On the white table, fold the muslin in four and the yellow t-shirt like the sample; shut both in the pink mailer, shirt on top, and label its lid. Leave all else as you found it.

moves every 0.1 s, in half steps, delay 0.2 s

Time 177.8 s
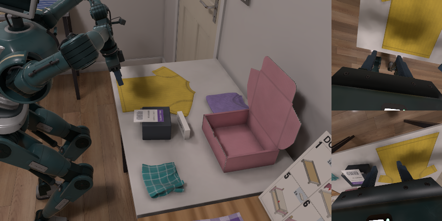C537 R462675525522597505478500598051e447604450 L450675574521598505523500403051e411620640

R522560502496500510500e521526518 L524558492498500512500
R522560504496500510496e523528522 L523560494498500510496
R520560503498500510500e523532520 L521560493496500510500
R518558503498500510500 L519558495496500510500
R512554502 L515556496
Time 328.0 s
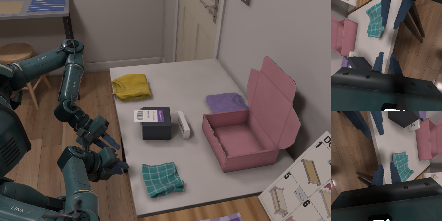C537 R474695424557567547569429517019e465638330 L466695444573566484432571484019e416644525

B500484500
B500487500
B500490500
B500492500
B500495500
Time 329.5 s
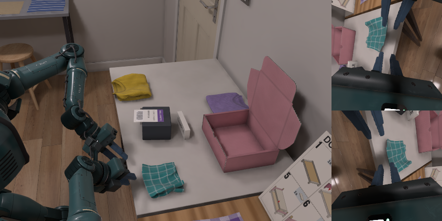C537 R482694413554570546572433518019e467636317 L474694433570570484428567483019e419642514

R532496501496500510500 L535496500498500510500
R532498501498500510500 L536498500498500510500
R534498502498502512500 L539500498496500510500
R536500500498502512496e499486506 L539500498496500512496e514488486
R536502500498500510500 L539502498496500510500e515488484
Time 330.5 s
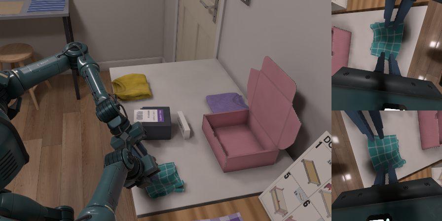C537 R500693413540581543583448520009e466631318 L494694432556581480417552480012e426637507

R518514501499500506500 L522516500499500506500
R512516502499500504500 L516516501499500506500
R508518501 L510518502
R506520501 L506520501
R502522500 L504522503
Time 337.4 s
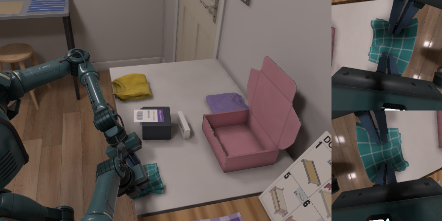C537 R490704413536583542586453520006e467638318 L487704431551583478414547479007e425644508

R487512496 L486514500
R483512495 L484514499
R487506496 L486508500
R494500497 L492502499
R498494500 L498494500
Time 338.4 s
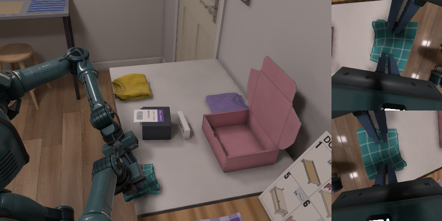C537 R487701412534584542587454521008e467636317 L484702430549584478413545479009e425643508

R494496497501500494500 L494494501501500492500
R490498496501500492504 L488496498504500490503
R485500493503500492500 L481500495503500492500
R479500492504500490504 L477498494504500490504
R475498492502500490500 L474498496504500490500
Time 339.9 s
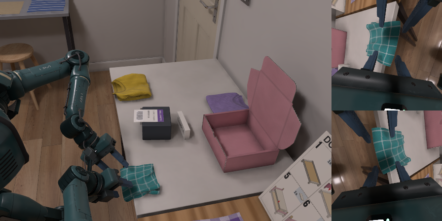C537 R475701408552572545574435518052e466642314 L471702427567572483426565483052e424647510

R504514501500500498506e502510502 L502516500501500496506
R508514501e502508502 L506514501
R508520501500500498505 L508518503502500500505
R510514504 L512512504
R512512504500500500504 L512512504500500498504
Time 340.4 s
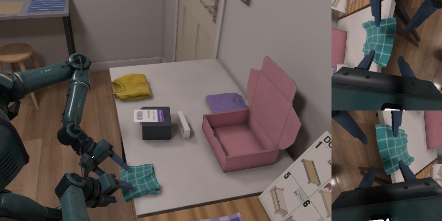C537 R475706408555569546571432517065e467646315 L470706427571569484429569484065e425650508

R513512504500500500500 L512512504
R510510502 L512510504
R506506501 L508506501
hold
hold
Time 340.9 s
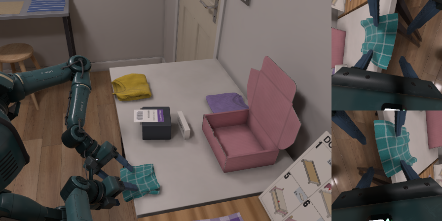C537 R478709409556569546570431517074e467648315 L473709428571568484430569484075e425652508

R500500500
R502500500500500500505 L502500500500500500504
R508500501502500498500 L508502501
R515500505502500498508 L516504503500500498508
R517500505500500498500 L518506503
R517500505500500498505 L517506505498500498504
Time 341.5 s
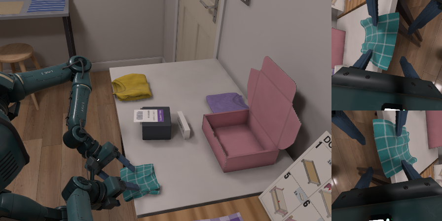C537 R479709409557568547570431517079e467648315 L474710428571568484430569484079e425652508

R515500505 L515504505
R515500505500498498500 L515502505
R515500505 L516502503
R514500502500500498497 L514500502
R512498502 L513500504
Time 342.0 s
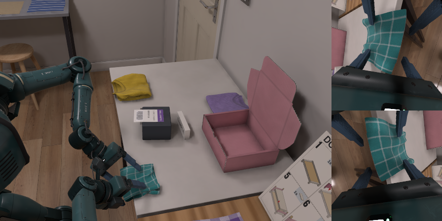C537 R483709411557567547569429516088e467648315 L479711429572567484431570484088e424653508

R512498502e501490504 L513498504
R510498502 L510498502
R506498503500500500491 L506498501500500500491
R500498500
R496494499500500500491 L498496500500500498483
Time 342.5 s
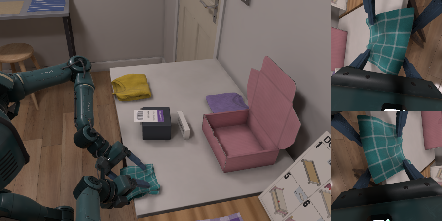C537 R487709411558566547568429516085e467647316 L482711430572567484431570484088e425652508

R492494497 L492494499
R492494499500500500493 L488494498500500500492
R492494499 L488494498
R490494498500500500493 L490494496500500500492
R490496496 L490494496
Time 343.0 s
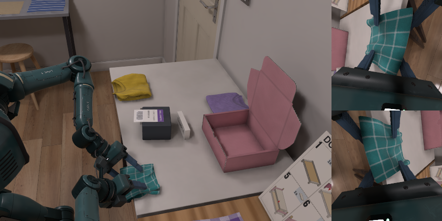C537 R485708411558567547568429516061e467646316 L481710430573567484431571484062e424652509

R490496496500500500492 L488494498500500500492
R492496499 L490494498
R492496499500500500493 L492494497500500500492
R492496499 L494494497
R494496499500500500493 L494492499500500500492
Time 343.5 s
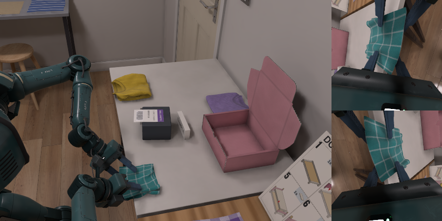C537 R483706410558566547568429516046e467646315 L478708429573567484431571484046e424652509

R496496499 L494492499
R496496499500500500493 L496494499500500500492
R496498497 L496496499
R496498497500500500492 L496496499500500500493
R496500499 L496498499
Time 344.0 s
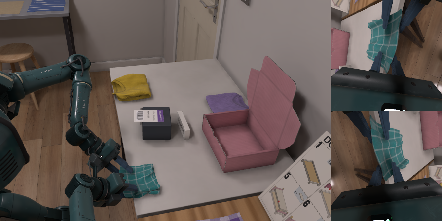C537 R481705410558566547568429516024e467645315 L477706429573567484431571484022e424651509

R496502499500500500493 L494502499500500500494
R494504499 L494504499
R492506499500500500495 L494504499500500500495
R492506499 L494504497
R490512498 L492510499
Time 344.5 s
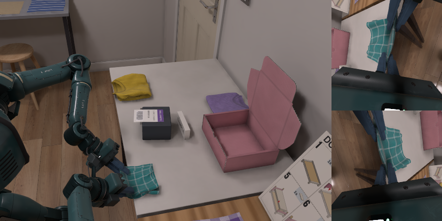C537 R480705410558566547568429516008e467646315 L475706429573567484431571484007e424651509

hold
L494512499
R496512497
hold
hold
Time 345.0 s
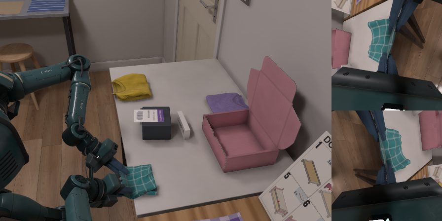C537 R479705410559565548567427516004e467647315 L475706428574565484433572484004e424652509

hold
hold
R498504498499500508500 L502492500500500502500
R498496498498500510500 L502484500499500504500
R500490498496502510500 L504480501499500504500
R504484501497502508500 L504478501499500504500
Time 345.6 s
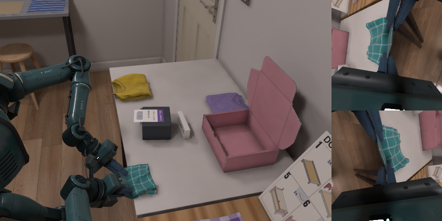C537 R479705410558565548568428516004e466646314 L474707428572567483431571484003e424651509

R506478501497500508500 L506476501499500506500
R506474501499500508500e497470495 L506474501499500506500
R508472501499500508500e496466497 L506472501499500506500e500470500
R508470501499500508500 L508470499499500508500
R510468500497500508500 L510470500499500508500
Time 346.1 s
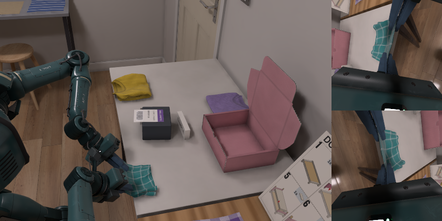C537 R480700410553571546573434517003e466641314 L475701428569570483428567483003e424646510

R512470500497500508500 L510470500499500508500
R514468502498500510500 L514468502497500508500
R516468503498500510500 L516466501497500508500
R520468501496500510500 L518466501498500510500
R524466502496500510500 L520466501498500510500
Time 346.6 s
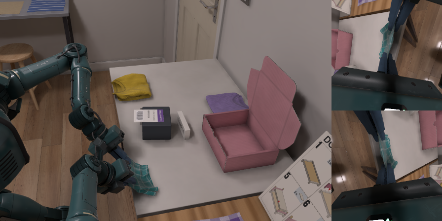C537 R483691410547576545578441518003e464632313 L479691429564575482423561482003e423638510

R524466502498500510500 L524466502498500510500
R526466502498502510500 L526466500496500510500
R528466501498502510500e496478501 L526464500496500510500
R528466503498500510500e497478506 L526466500498500510500
R528468503497500508500 L526468500498500510500
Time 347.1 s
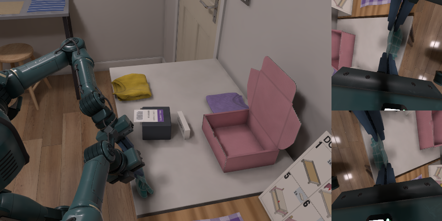C537 R489683410541581543583448519003e463627313 L484683429558579480418554481003e424633508

R528470501497500508500 L526468500497500508500
R528470501499500506500 L528468503497500508500
R528470501499500506500 L528470503499500506500e509482483
R530472501499500506500 L528472501499500506500
R530472501499500506500 L528472501499500506500
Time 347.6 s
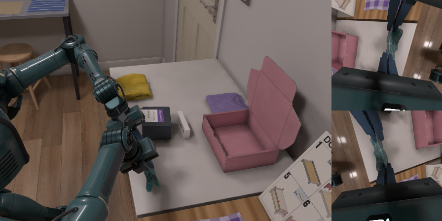C537 R496674411534584542587455520003e463623314 L491674429551583479414547479003e426629505

R530474501499500506500 L528474501499500506500
R528476501497500506500 L528474501499500506500
R528476501497500506500 L528476501497500506500
R528478501499500506500 L528478501497500506500
R526480500499500506500 L526478500499500506500
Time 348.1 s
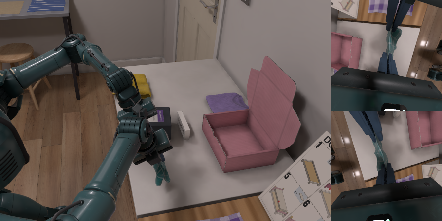C537 R505666411529587540589461521003e464622319 L500666429545586478411541479003e429626500

R524482502499500504500 L524480500499500504500
R524482502499502504500 L524482500499500504500
R524484500499502504500 L522484500499500504500
R522486500497500504500 L520486499499500504500
R518488501499500504500 L518486499497500504500
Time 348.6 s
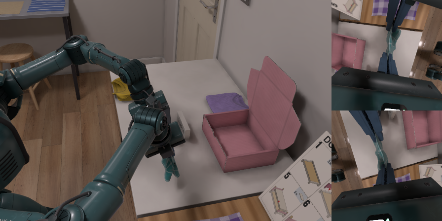C537 R511661411525588540591465521003e465621322 L506661429542588477410537478003e432625495

R516488501 L516488501
R514490500500500502500 L514492500500500502500
R510494500 L510494500
L504498501
L500500500
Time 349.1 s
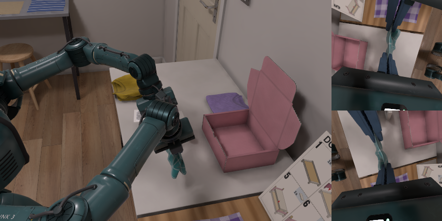C537 R516658411522589539592468521003e466621326 L511658429539589476409534478003e434624491

hold
hold
hold
hold
hold
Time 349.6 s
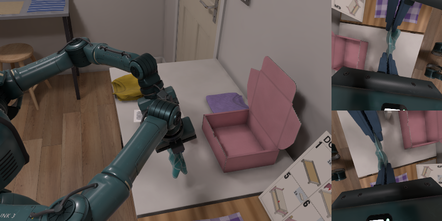C537 R517658411522589539592468521003e466621326 L511657429539589476409534478003e434624490

hold
hold
hold
hold
B505502500
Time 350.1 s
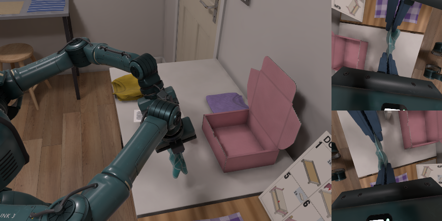C537 R517658411522589539592468521003e466621326 L511658429539589476409534478003e434624490

B515507500
B527513500
B537519500
B546523501
B552526501
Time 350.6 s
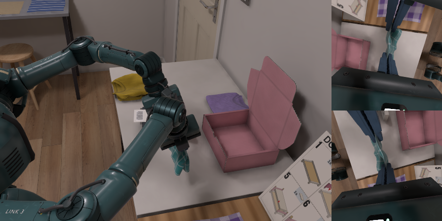C537 R521658415523589539592467521003e471621330 L516657433539589476409534478003e439624494

B556528501
B558529500
B557529500
B555527500
B550525501
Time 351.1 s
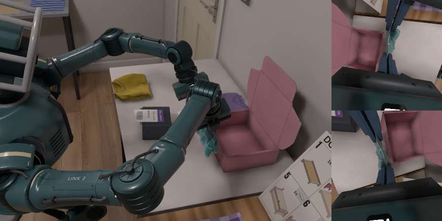C537 R545658435522589539592468522003e495621351 L540658454539589476409534478003e463624514

B542521501
B532516500
R496498497500500500500 B522511500
B511506500
R498498500
